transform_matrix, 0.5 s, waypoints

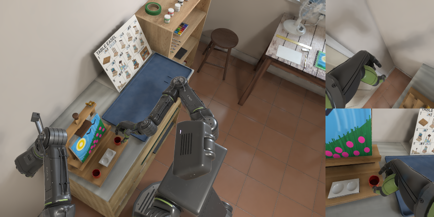R 426 -80 87, 21 43 -88, 90 -44 0, 28, tips 16 16 125, 15 74 125, 7 45 63, -10 43 56, -22 42 51. L 536 277 378, 19 -9 -98, -42 -91 0, 15, tips 15 -26 125, 15 -68 126, 6 -44 74, -10 -41 66, -21 -39 60. Base. Camera 49 358 1276, 19 -51 -84, -87 -49 10
right matrix: 0.383 0.900 0.208 0.426 0.789 -0.436 0.434 -0.080 0.481 -0.002 -0.877 0.087; gripper: 0.028; thumb: 0.016 0.016 0.125; index: 0.015 0.074 0.125; middle: 0.007 0.045 0.063; ring: -0.010 0.043 0.056; little: -0.022 0.042 0.051
left matrix: 0.884 -0.425 0.194 0.536 -0.416 -0.905 -0.087 0.277 0.212 -0.004 -0.977 0.378; gripper: 0.015; thumb: 0.015 -0.026 0.125; index: 0.015 -0.068 0.126; middle: 0.006 -0.044 0.074; ring: -0.010 -0.041 0.066; little: -0.021 -0.039 0.060
base: 0.000 0.000 0.000

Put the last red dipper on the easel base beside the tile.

right matrix: 0.382 0.900 0.208 0.421 0.789 -0.435 0.433 -0.089 0.480 -0.001 -0.877 0.106; gripper: 0.033; thumb: 0.016 0.013 0.124; index: 0.015 0.079 0.125; middle: 0.006 0.043 0.073; ring: -0.010 0.041 0.062; little: -0.022 0.040 0.057
left matrix: 0.884 -0.425 0.195 0.536 -0.416 -0.905 -0.086 0.277 0.213 -0.004 -0.977 0.379
